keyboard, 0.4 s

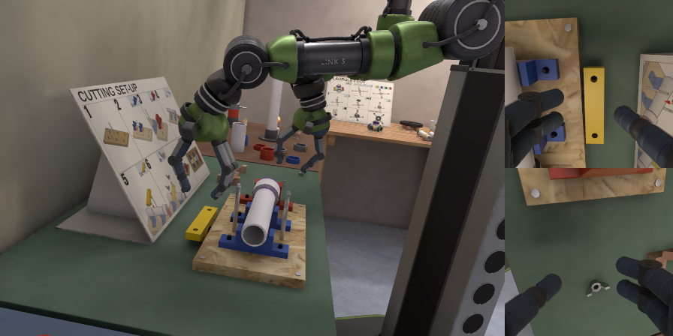R 131 252 869, -24 96 11, -96 -26 13, 49, tips 0 -34 146, 12 33 147, -12 33 147. L -67 242 613, 4 100 -5, -96 6 27, 45, tips 0 32 146, 12 -31 147, -12 -31 147. Base. Camera 1135, 3 31 95, 99 -11 0

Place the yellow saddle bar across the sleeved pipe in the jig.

R> d27 f20 w86 l5 L> f17 w11 i1 q3 l1
